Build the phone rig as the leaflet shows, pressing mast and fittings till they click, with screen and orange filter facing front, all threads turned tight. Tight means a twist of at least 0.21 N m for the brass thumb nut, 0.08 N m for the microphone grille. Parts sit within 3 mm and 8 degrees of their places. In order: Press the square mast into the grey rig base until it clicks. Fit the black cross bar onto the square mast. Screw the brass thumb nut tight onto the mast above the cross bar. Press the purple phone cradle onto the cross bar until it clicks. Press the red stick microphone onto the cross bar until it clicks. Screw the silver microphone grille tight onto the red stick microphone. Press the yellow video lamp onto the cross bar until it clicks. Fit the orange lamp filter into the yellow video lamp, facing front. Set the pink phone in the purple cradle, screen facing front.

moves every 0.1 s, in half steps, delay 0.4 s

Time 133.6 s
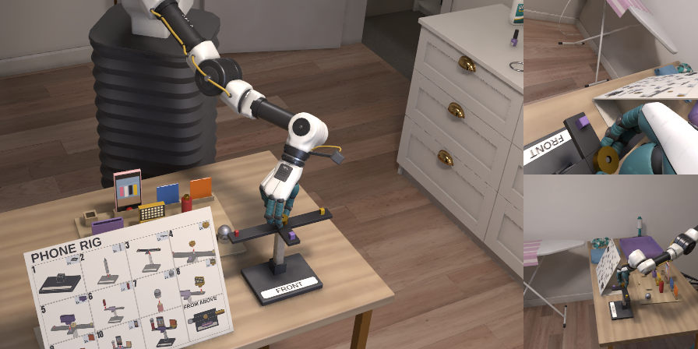C535 R527795624500600500443500418024t514526624i523566625m506565625r490543556l478542551e484744703

R496496501500418500500t499495500i500504500m500505500
R498496501500400500500i500505500m500506500r500498503l500499501
R499494503500392500500i500503500r500498506l501498505
R500494504501390497500t501500500r500499504l501499504
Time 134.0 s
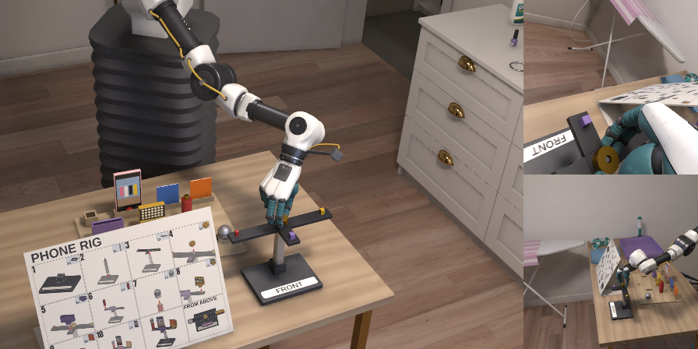C535 R527795624500600500454500411026t515525625i524567625m506566625r490543556l478542551e479749703

R502494506501394497500r500501505l501499506
R501494504501402497500r500500505
R501494504501412497500m501500500l500499504
R501494502501420497500r500499503l500500502
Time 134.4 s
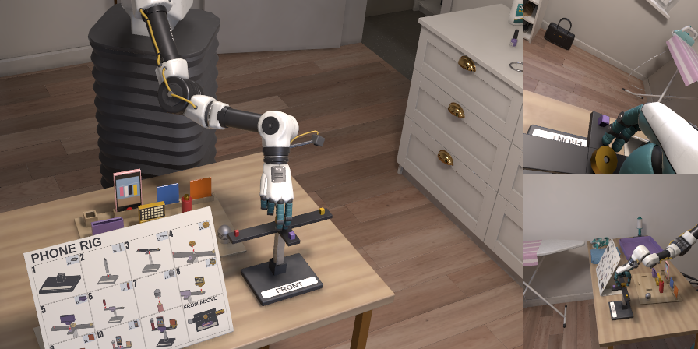C535 R526796623499600500519500402036t514520625i523572625m506572625r490541558l478540552e457757697

R501496502501426497500
R501496502501428497500
R499494503499428498500
R500494504499434498500
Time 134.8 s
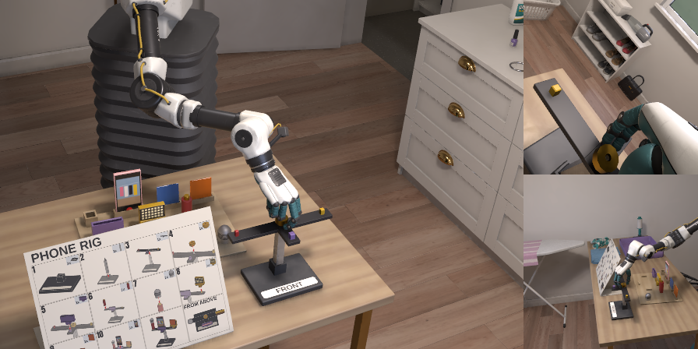C535 R526795624499600500579501439036t515521625i523572625m506572625r490541565l479539558e443750687

R500494506500456500500
hold
R498496505500498500500
hold
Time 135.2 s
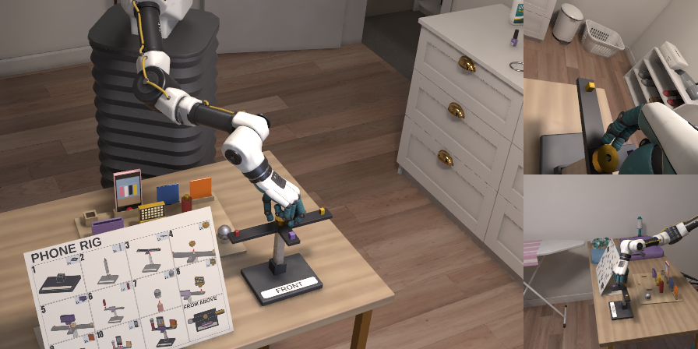C535 R526796623499600500599501487036t515521625i523572625m507572625r490540566l478539559e448744684

hold
hold
hold
Rt500506500i500496501m500495500
